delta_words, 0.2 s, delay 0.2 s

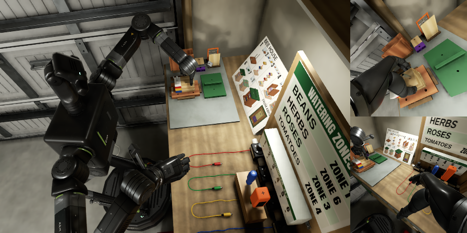R -95 758 334, -16 87 47, 95 0 32, 96, tips 15 -12 123, 21 106 124, 4 106 125, -13 107 122, -28 104 102. L 0 913 898, 0 100 0, 9 0 -100, 51, tips 15 -13 124, 24 -79 125, 7 -80 126, -10 -43 56, -22 -42 51. Base. Camera 1015, -8 81 58, 100 9 0

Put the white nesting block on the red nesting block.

R right 0t500500500 L right 0 tipaway 0 open 15t500509500i500491500m500491500r500502503l501500500 B500500500
